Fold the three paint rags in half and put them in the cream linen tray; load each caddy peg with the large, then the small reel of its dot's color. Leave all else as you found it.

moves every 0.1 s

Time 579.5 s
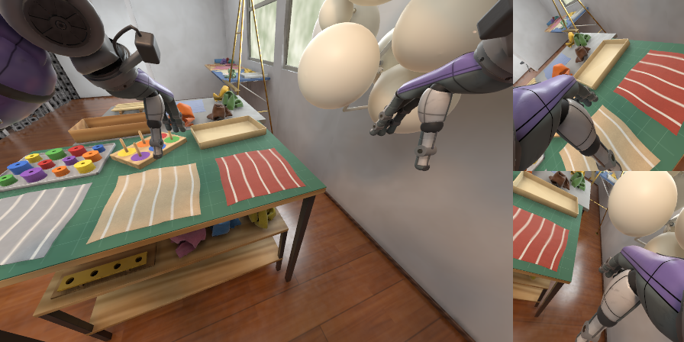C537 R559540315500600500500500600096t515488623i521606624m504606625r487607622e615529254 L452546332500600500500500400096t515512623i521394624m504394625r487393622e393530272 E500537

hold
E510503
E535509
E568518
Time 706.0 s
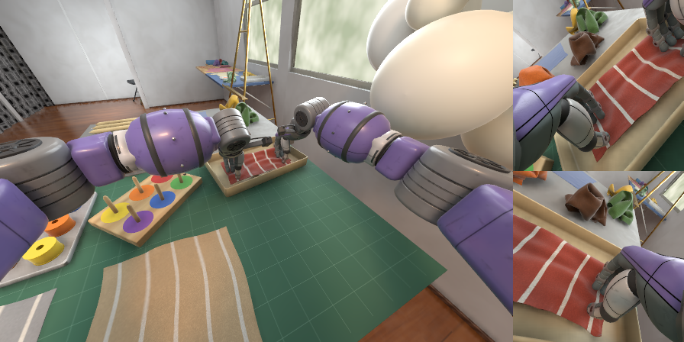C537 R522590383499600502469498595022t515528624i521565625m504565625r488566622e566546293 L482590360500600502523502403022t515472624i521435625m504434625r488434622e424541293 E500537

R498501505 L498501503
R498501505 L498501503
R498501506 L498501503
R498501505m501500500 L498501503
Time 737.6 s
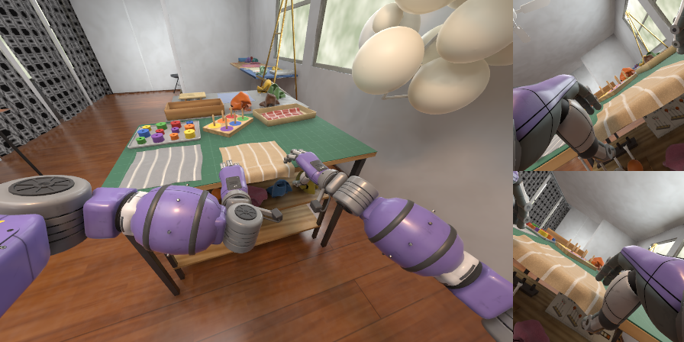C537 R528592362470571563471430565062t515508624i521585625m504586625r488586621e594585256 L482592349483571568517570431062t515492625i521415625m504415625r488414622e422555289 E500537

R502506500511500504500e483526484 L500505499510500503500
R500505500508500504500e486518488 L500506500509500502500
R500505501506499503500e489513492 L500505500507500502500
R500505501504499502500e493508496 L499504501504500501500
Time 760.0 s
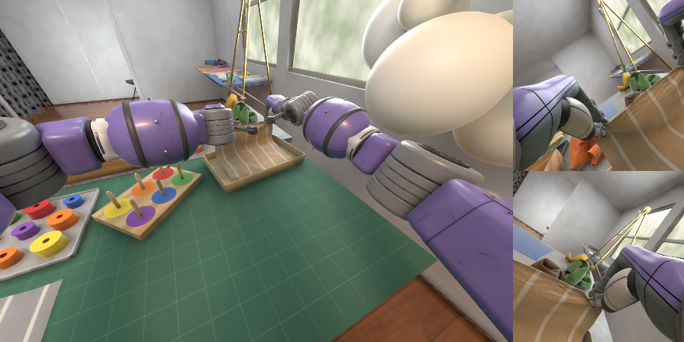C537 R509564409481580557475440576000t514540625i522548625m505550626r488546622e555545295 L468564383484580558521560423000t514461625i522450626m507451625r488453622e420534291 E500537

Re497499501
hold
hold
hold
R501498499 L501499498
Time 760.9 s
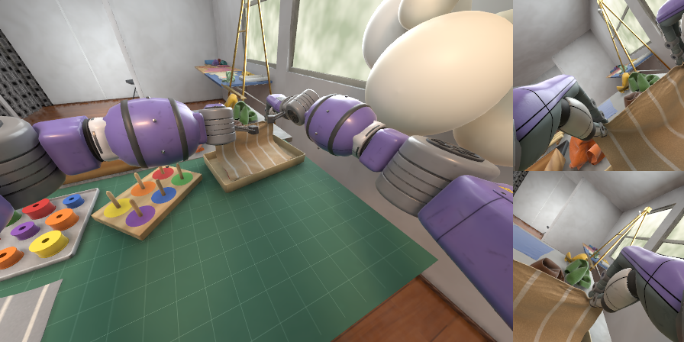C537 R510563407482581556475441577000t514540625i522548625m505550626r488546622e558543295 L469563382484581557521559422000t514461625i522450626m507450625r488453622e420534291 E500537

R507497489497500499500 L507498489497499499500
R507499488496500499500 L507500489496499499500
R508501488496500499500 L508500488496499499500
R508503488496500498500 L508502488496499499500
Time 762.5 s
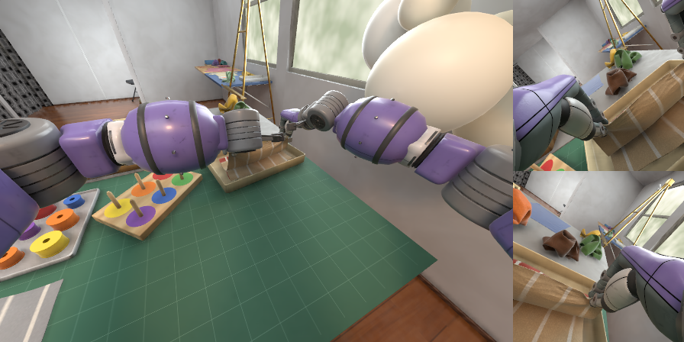C537 R522572387488592537470461587000t515540625i522548625m504550626r488546622e580543288 L481572363487592537531539413000t514461625i522450626m507450626r488453622e425535293 E500537

R503509495498500499500 L503509495497499499500
R502508496498500499500 L502507497
R502505497 L501505498
R502503499499500500500
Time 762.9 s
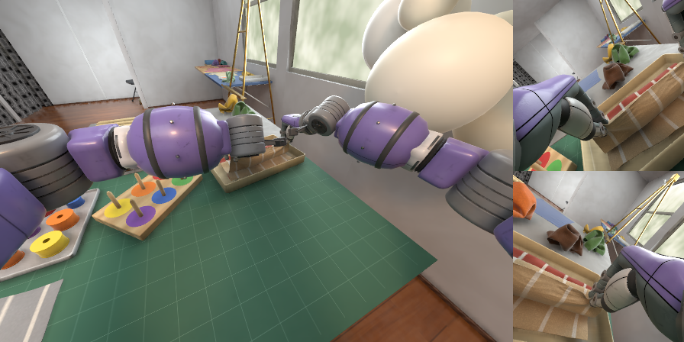C537 R523576386488593535469464588000t515540625i522548625m504550626r488546622e581544287 L482576361488593534533536413000t514461625i522450626m507450626r488453622e426537293 E500537

hold
R499499500
hold
L500500500
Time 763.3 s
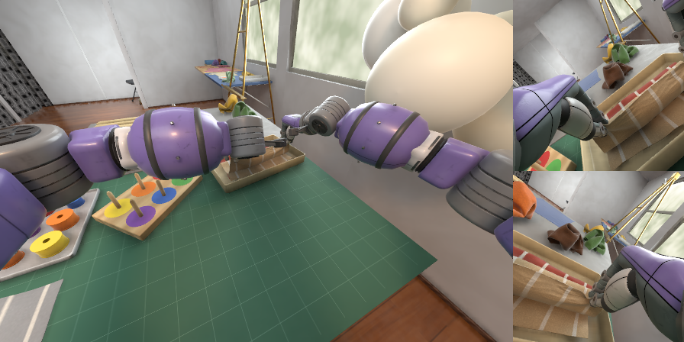C537 R523576385488593534469464588000t515540625i522548625m504550626r488546622e581544287 L482576361487593534533536413000t514461625i522450626m507450626r488453622e426537293 E500537

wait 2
R500498501 L500498500
R499496502501500500500 L499496501
R498492503502500501500 L498492502501501501500
R498490504503500501500 L498489504502501501500e497492499
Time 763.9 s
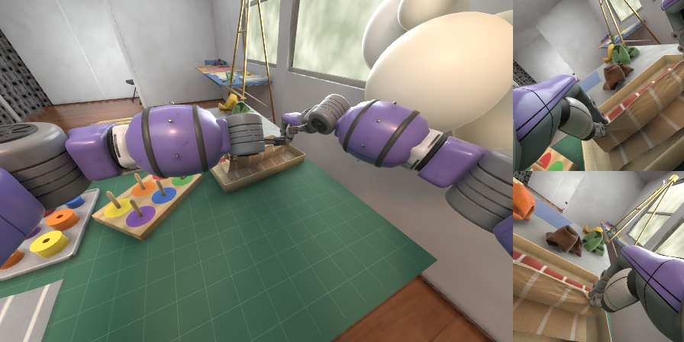C537 R523574386488593535470462588000t515540625i522548625m504550626r488546622e581543288 L482574361487593535532537413000t514461625i522450626m507450626r488453622e426536293 E500537

R497488505503501501500 L498487505503501501500e497491499
R496487506503501501500 L496487505503502501500e497493499
R495486507503500501500 L495486506504502501500
R494487508504500501500 L495487507504501501500
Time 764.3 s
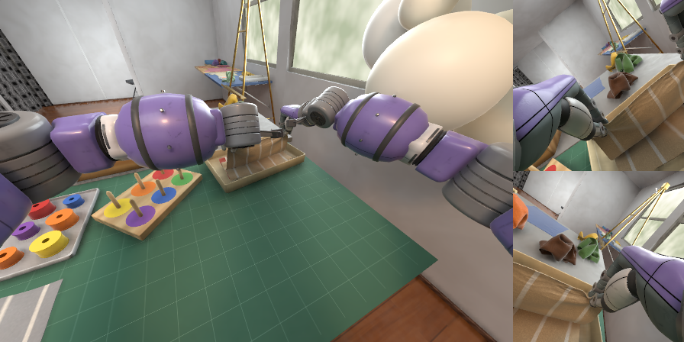C537 R521568389487591540471458586000t515540625i522548625m504550626r488546622e579542289 L480568364487591540529542414000t514461625i522450626m507450625r488453622e424533293 E500537

R494487509504501501500 L495487508503501501500
R495488509503501501500 L495488508503501501500
R494487509503501502500 L494487509504502501500
R494487510504501501500 L494487510504502501500
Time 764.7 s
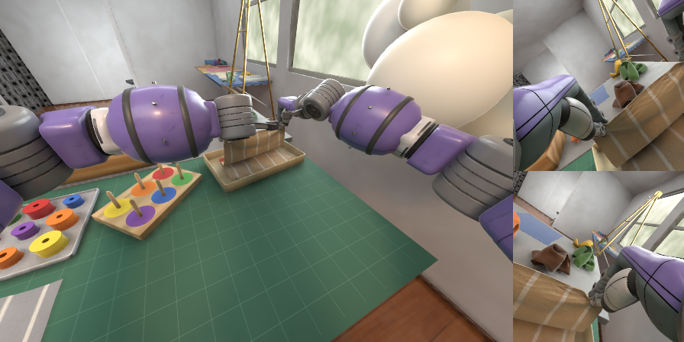C537 R519562393485588544473453584000t515540625i522548625m504550626r488546622e575540290 L478562368486588545527547416000t514461625i522450626m507450625r488453622e423531292 E500537

R493488511504501501500 L493488511503502501500
R492490512504501501500 L492490511503501501500
R492493512504501501500 L492494512504501501500
R492497512504500501500 L492497512505501501500e496497498
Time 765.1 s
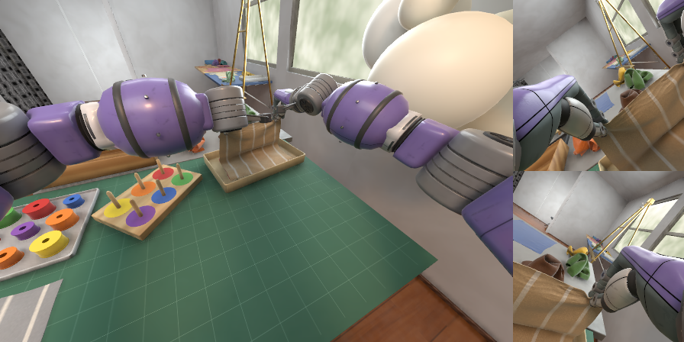C537 R515558398485585550475448582000t515540625i522548625m504550626r488546622e570539292 L475558373486586550524552418000t514461625i522450626m507451625r488453622e421530291 E500537

R492500513504500501500 L491500513505501502500e496498498
R491501514505500502500 L491500514505501502500
R491502514505500502500 L491503514504501501500
R492503513505500502500 L491503513505501501500
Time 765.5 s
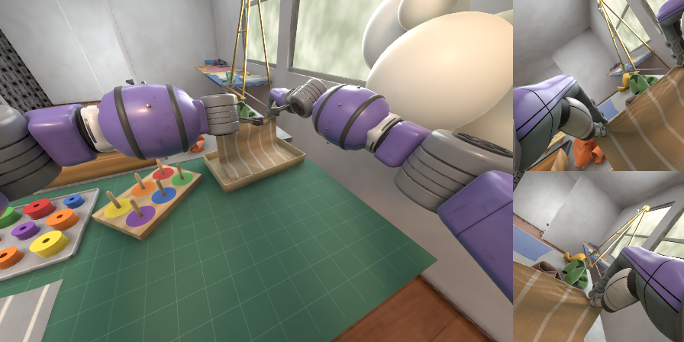C537 R511558405483582555476442578000t515540625i522548625m504550626r488546622e562540294 L471558379484582555522558421000t513461625i522450626m507451625r488453622e420531291 E500537

R493506511505501501500 L493506511505502501500
R493510510505501501500 L494510510505502501500
R494514509505501501500 L494514508504501501500
R496517507504501501500 L495517506504501501500
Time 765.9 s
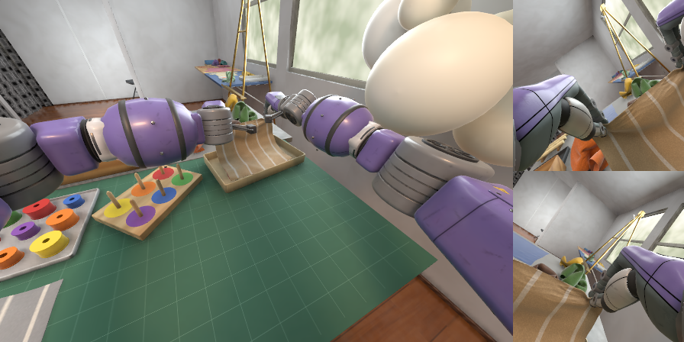C537 R508562409482577561478436574000t515540625i522548625m504550626r488546622e556544295 L468562384485578561519563425000t513461625i522450626m507451625r488453622e419535291 E500537

R497518504504501501500 L497518504504500501500
R499516502503501501500 L499517502503500501500
R500515501502500501500 L500514501502500501500e501506500
R500514501502500501500 L500514500502500501500e501505500
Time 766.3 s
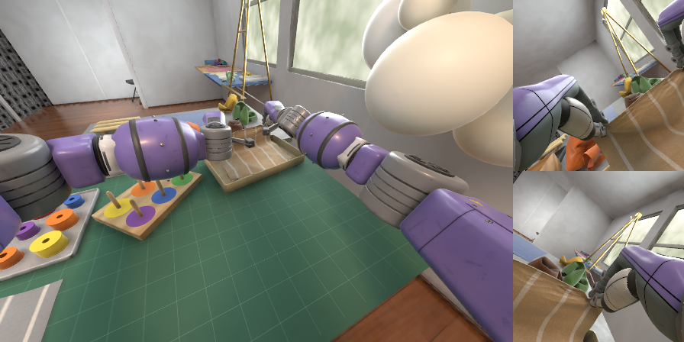C537 R508569410481574564479433571000t515540625i522548625m504550626r488546622e553550295 L467569385484575565518567428000t513461625i522450626m507451625r488453622e419539291 E500537

R500511501 L500511500
R500508500501500500500 L499508500501500500500
R500503500 L500504500
hold
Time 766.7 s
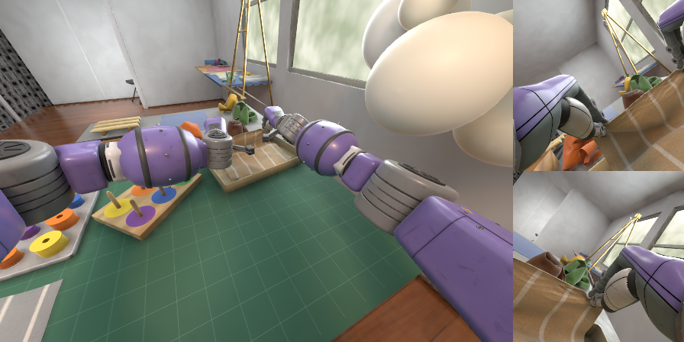C537 R508573411481573565479432570000t515540625i522548625m505550626r488546622e552553294 L467573385483573566518568429000t513461625i522450626m507451625r488453622e419541291 E500537

L500500500
hold
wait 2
R501500499499500500500 L501500499499500500500
R502500497 L502500497498500500500
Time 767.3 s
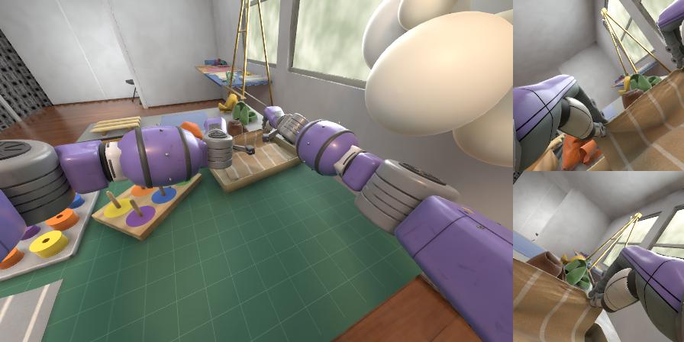C537 R508573410481574565479432571000t515540625i522548625m505550626r488546622e553552294 L467573385483574565518567428000t513461625i522450626m507451625r488453622e419541291 E500537

R504500495498500499500 L503500495497500499500
R505501494496500499500 L504500493496499499500
R505499492495499499500 L505500491496499499500
R506500491495499499500 L506499490495499499500
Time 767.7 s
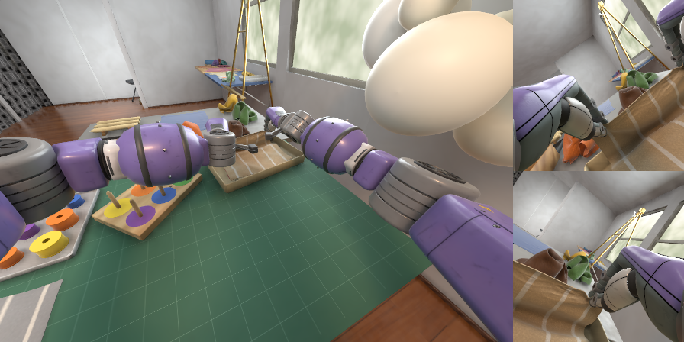C537 R510573407482578560478437574000t515540625i522548625m504550626r488546622e558551294 L469573381484578561520563425000t513461625i522450626m507451625r488453622e419540291 E500537

R507500490495499498500 L506500490495499498500
R507501489495499498500 L507500490495499498500
R507501489495499499500 L507500490494499499500
R507501489494499499500 L507500489494499499500e502493501
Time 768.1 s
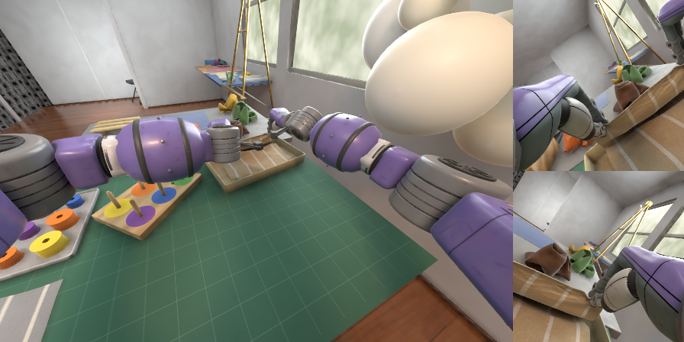C537 R513573403483582555476442578000t515540625i522548625m504550626r488546622e565549293 L472573377485582555522557421000t513461625i522450626m507451625r488453622e420539291 E500537

R507500489494499498500 L507501488495499499500
R507500488495499498500 L508501488495498499500
R508501488495500498500 L508501489495498498500
R507501488495500498500 L507501489495499498500
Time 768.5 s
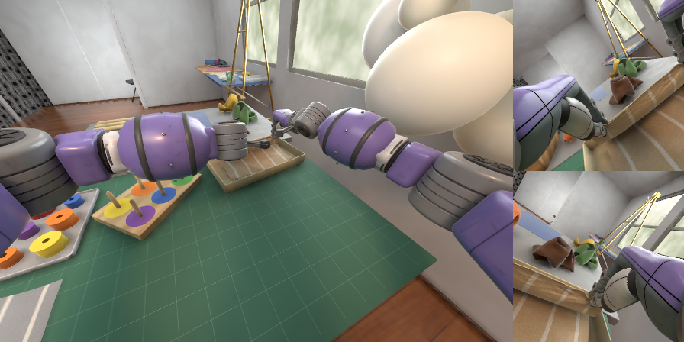C537 R516574397485587547473450583000t515540625i522548625m504550626r488546622e571547291 L475574371486587547525549417000t513461625i522450625m507451625r488453622e421538292 E500537

R507501488495499498500 L507502488494499499500
R507502489494499499500 L507502488495498499500
R507503489494499499500 L507502489495498498500
R507504489495499498500 L506503490495499498500
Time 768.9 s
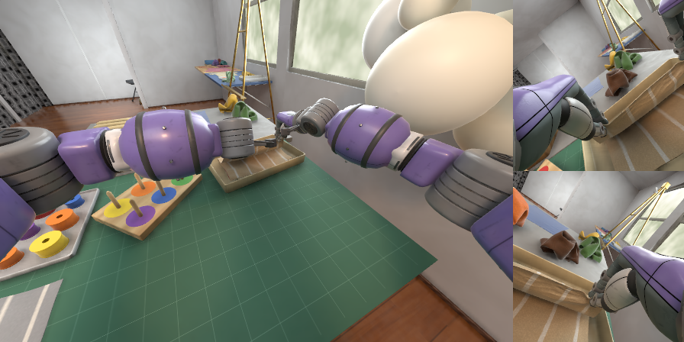C537 R519575391486591540471458586000t515540625i522548625m504550626r488546622e575545290 L478575366487591540528542414000t513461625i522450625m507451625r488453622e423538292 E500537

R507504489495499498500 L507503490495499499500
R507504489495499498500 L507504490495498499500e506497502
R506504489495499498500 L506505490495498498500
R506504489495500498500 L505505491495499498500
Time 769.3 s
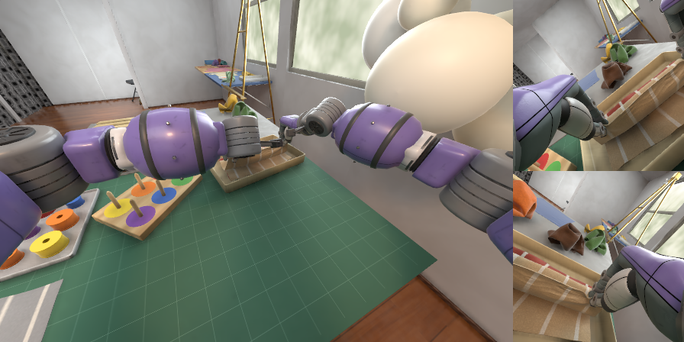C537 R522577386489594533469465588000t515540625i522548625m504550627r488546622e579544288 L481577361488594533531535412000t513461625i522450625m507450625r488453622e425537293 E500537

R506505490495500499500 L505505492495499498500
R505505492496500499500 L504504494496499499500
R504504494497500499500 L503504496497499499500
R502502496 L502503497
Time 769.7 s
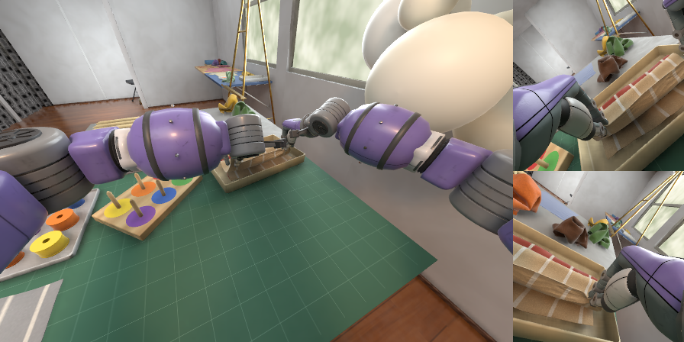C537 R524579383490595528469470590000t515541625i522548625m504550627r488546622e582544287 L483579359490596527533529410000t513461625i522450625m507450625r488453622e426538293 E500537

R501501498
L500500499
hold
hold
R499498501 L499497501
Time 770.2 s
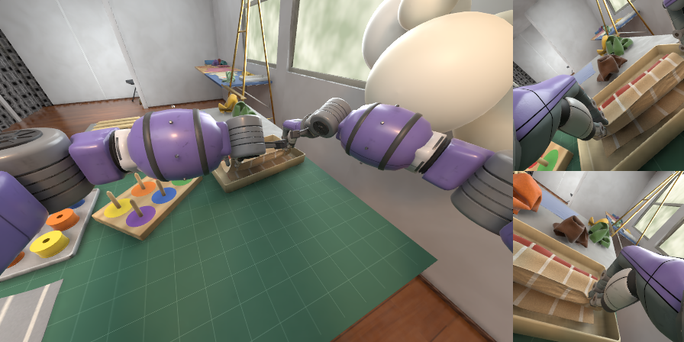C537 R525579382490595528469470590000t515541625i522548625m504550627r488546622e582544287 L483579358490596527533529410000t513461625i522450625m507450625r488453622e426538293 E500537

R499495502501500500500 L499495502501500500500
R498491504502500500500 L498492503503501501500
R497488505503500501500 L498489503503501501500
R496487506504501501500 L497487505503501501500
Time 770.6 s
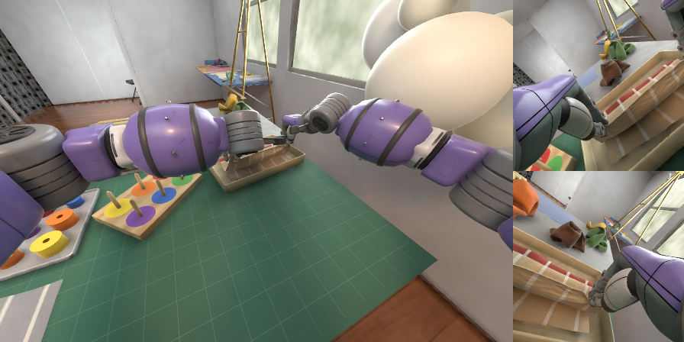C537 R523575384489594532469467589000t515541625i522548625m504550627r488546622e581543287 L482575360489594531532533411000t513461625i522450625m507450625r488453622e425537293 E500537

R496486508504501501500 L497485506504501502500
R495485508504500501500 L496486507505501502500
R495485508504500502500 L495486507505501501500e497491499
R494487509505501502500 L495487508504501501500
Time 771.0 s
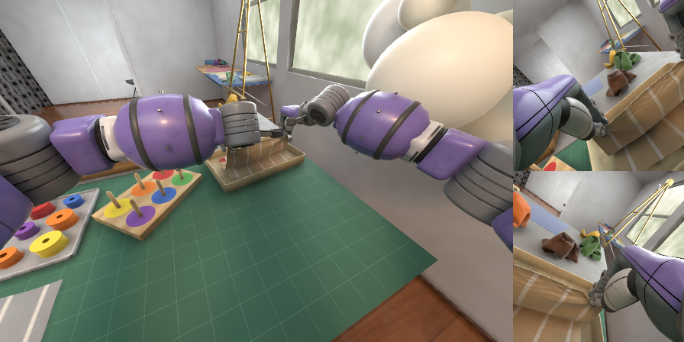C537 R521569387488592537470461587000t515540625i522548625m504550627r488546622e579541288 L480569362488592537530539413000t513461625i522450625m507450625r488453622e424534292 E500537

R494488509505501501500 L495487508504501501500
R494488510504501501500 L494488509505501502500
R494488510504500501500 L494488509505501502500
R493487511504500501500 L494488510504501501500
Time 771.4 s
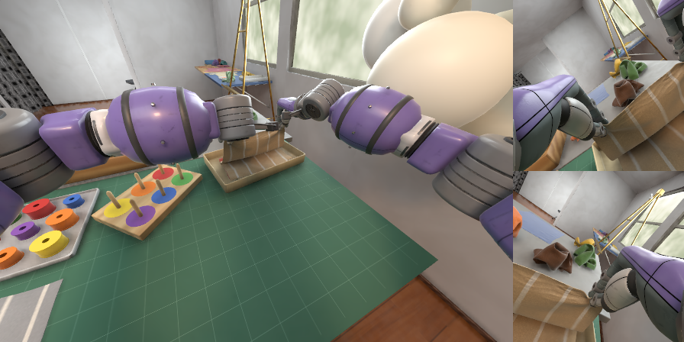C537 R518563393486589543472455585000t515540625i522548625m504550627r488546622e576540290 L478563367486589544527546416000t513461625i522450625m507451625r488453622e423532292 E500537

R494487512504501502500 L493487511504502501500
R492489511505501502500 L492489512504502501500
R492492512505501501500 L491491512504501501500
R491495513505501501500 L491495513505501501500
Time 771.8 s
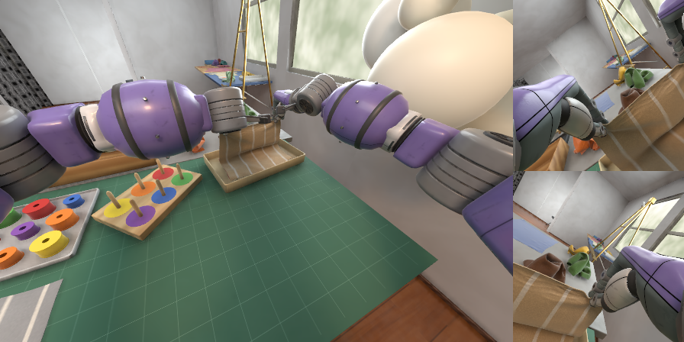C537 R515558398485586549474449582000t515540625i522548625m504550627r488546622e570539292 L474558373486586549525551418000t513461625i522450625m507451625r488453622e421531291 E500537

R491498514505500501500 L492499513505502502500
R492501514505500501500 L491501514505501502500e496500498
R491502514505500502500 L490502515505501501500
R491503514505500502500 L491503514505501501500
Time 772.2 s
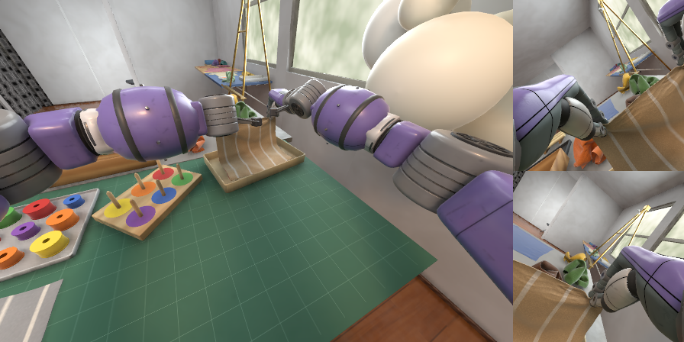C537 R511559405483582555475442578000t515540625i522548625m504550627r488546622e563540294 L470559379485582556522558421000t513461625i522450625m507451625r488453622e419532291 E500537

R492505513505501502500 L491505512505501501500
R493509511505501502500 L493508510505501502500
R494514510505501501500 L494513509505501502500
R495516508504501501500 L496517507504501501500
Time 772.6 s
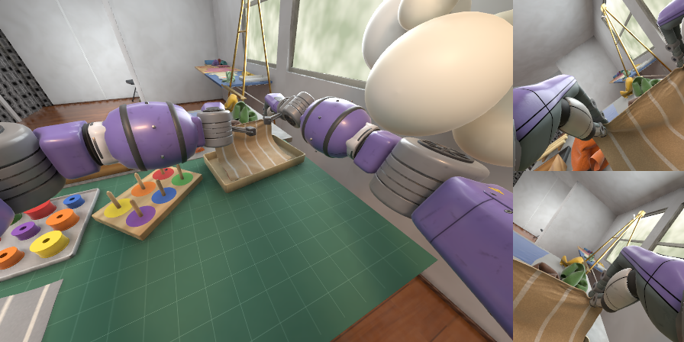C537 R508562409482578560477437574000t515540625i522548625m504550627r488546622e556544295 L467562384484577561519563425000t513461625i522450625m507451625r488453622e419536291 E500537

R497517505503501501500 L496518505503501500500
R499518503 L498519503e500508500
R499519501 L499518501
R500518501499500499500 L500517500499500500500
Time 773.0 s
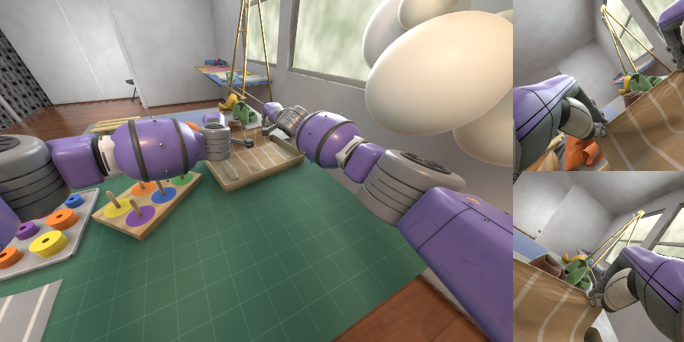C537 R507571410482576562478435573000t515540625i522548625m504550627r488546622e552548295 L466571385484576563519565426000t513461625i522450625m507451625r488453622e419539290 E500537

R501516500498500499500 L500517500498500500500
R501513498497500499500 L502514498496500499500
R503513495495501499500 L503512495495499498500
R505510493493501498500 L505510493494499498500
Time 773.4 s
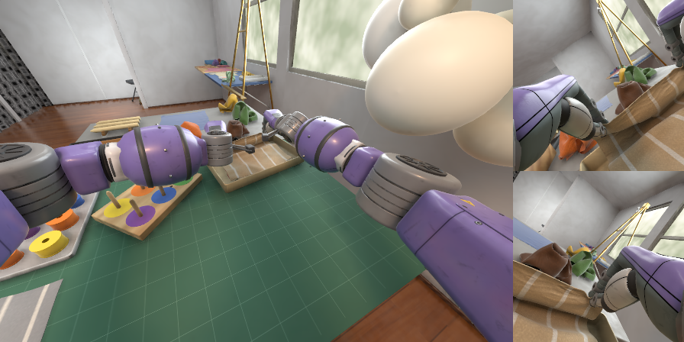C537 R508577409484580557478440577000t515540625i522548625m504550627r488546622e552549295 L467577384485580558521560423000t513461625i522450625m507451625r488453622e419542291 E500537

R506509491493500498500 L506508491492499498500
R507506490493499498500 L506506490492499499500
R507505490493499498500 L507505490493499499500e504495502
R507504489493499498500 L507504489494498498500
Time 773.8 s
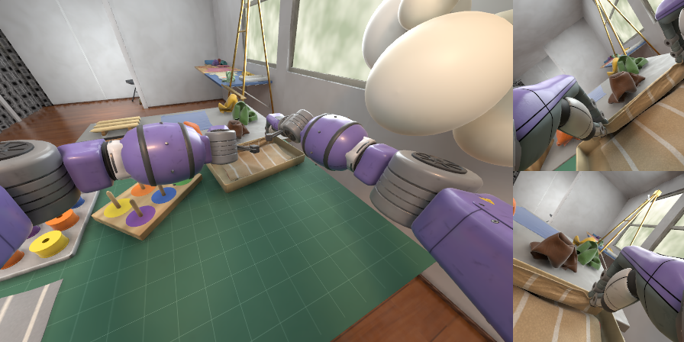C537 R511580404486586549475449583000t515540625i522548625m504550627r488546622e557548294 L470580379486586549523551417000t513461625i522450625m507450625r488453622e421542291 E500537

R507503488493499498500 L508503488494498498500
R508503487494499498500 L508504488493498498500
R508503487494499498500 L507504488493498498500
R507505488493499498500 L507504488494498498500
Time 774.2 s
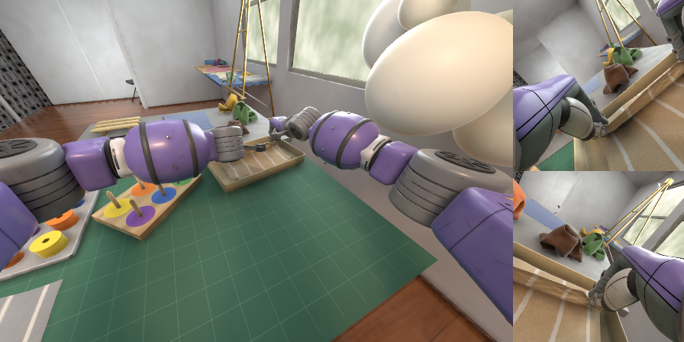C537 R514582399488591540473458587000t515541625i522548625m504550627r488546622e564547293 L474582373488591540527542413000t513461625i522451625m507450625r488453622e422541292 E500537

R507505488493499498500 L508505487494498498500
R508506487494499498500 L508506487494498498500
R509505486494499498500 L509505487494498498500
R509504486494499498500 L508503487493498498500e505497502
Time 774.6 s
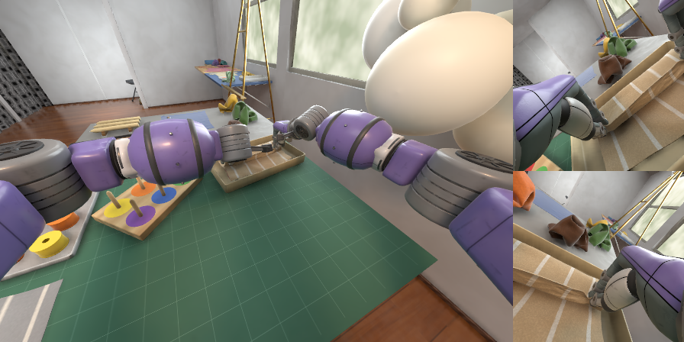C537 R518584392490594531470467590000t515541625i522548625m504550627r488546622e569546292 L477584367490594531531533411000t513461625i522451625m507450625r488453622e424542292 E500537

R508502487494499498500 L507503488494499498500e504496502
R507502488494499498500 L506502489495499498500
R506502489495499499500 L505501491495499499500
R505501492497499499500 L505501493496499499500
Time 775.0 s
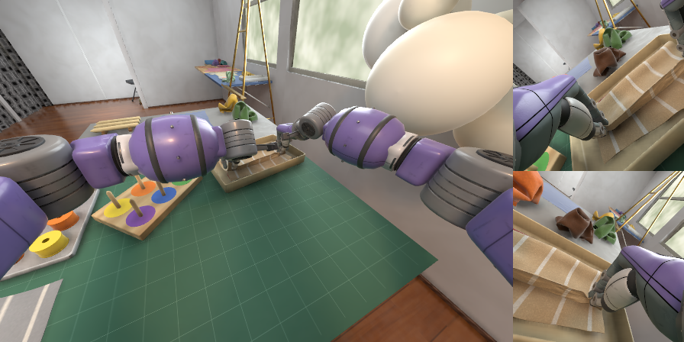C537 R521585387492597524469475591000t515541625i522548625m504550627r488546622e574545291 L480585362491597524533525409000t513460625i522451625m507450626r488453622e425541293 E500537

R504500495498499499500 L503501495
R502500497
R500500499499500500500
R500500500
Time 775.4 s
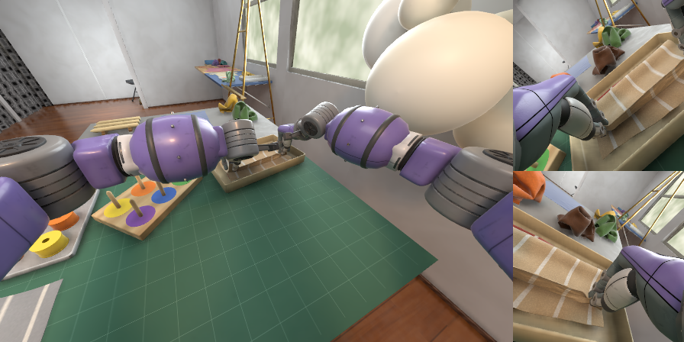C537 R522585386492597523468476592000t515541625i522548625m504550627r488546622e575544290 L480585361492597523534524409000t513460625i522451625m507450626r488453622e425541293 E500537

hold
L501500499
R502499497 L502499498
R503499495 L503498496
R504498494 L504498495
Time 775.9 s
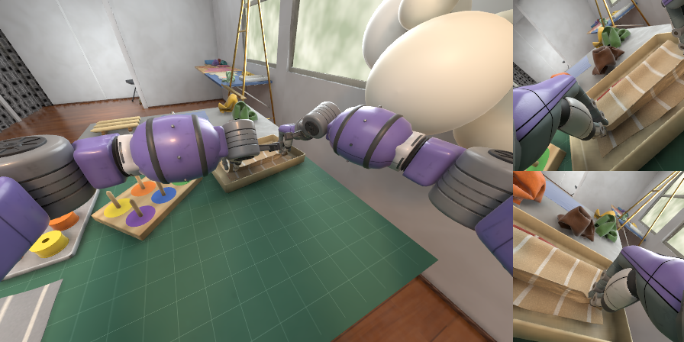C537 R522585385492597523468476592000t515541625i522548625m504550627r488546622e576544289 L481585360492597523534524409000t513460625i522451625m507450626r488453622e425541293 E500537

R504498494 L504498494
R504498494 L504498494
R504498495500501500500 L503498495
L502499497
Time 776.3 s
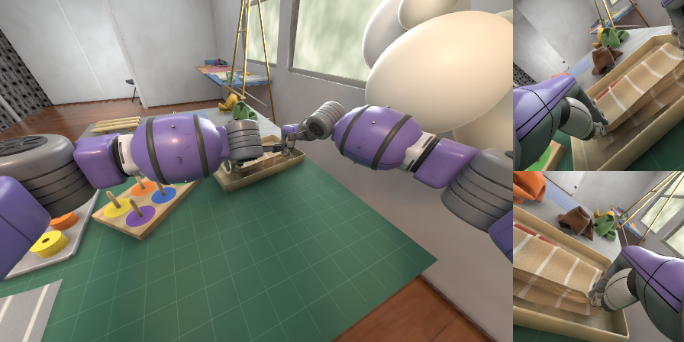C537 R524584382492597523469476592000t515541625i522548625m504550627r488546622e580544288 L483584358492597523533524409000t513460625i522451625m507450626r488453622e426541293 E500537

R500500499500500500500 L501500499499500500500
L500500500
hold
Rt505537480r500501500 Lt507461479
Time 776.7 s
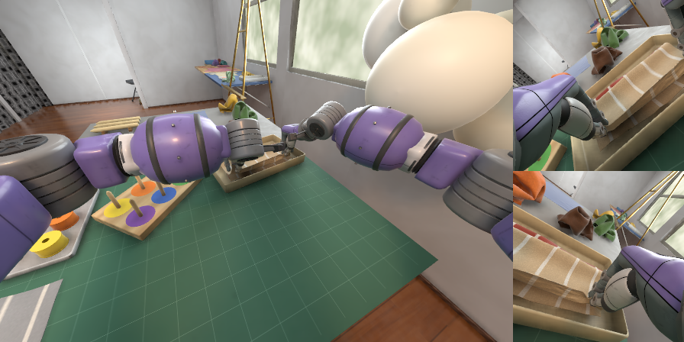C537 R524584382492597523469476592000t515541625i522548625m504550627r488546622e580544288 L483584358492597522533524409000t513460625i522451625m507450626r488453622e426540293 E500537

R501500499t504526487i498489494m500493494r499505500 L500500500501500500500t505472486i498514493m497505496r499496500
R501499499501500500500t501505497i499503499m500505498r499514502 L500499500t503493496i499498499m497494499r500490500
R501499499t501490499i500514501m500510498r500516500 L500499499501500500500t502508499i500487501m499487500r500486501
R501499499501499500500t501487500i499515500m500513499 L500499499502500500500t504511500i501487500m499486500r501491499
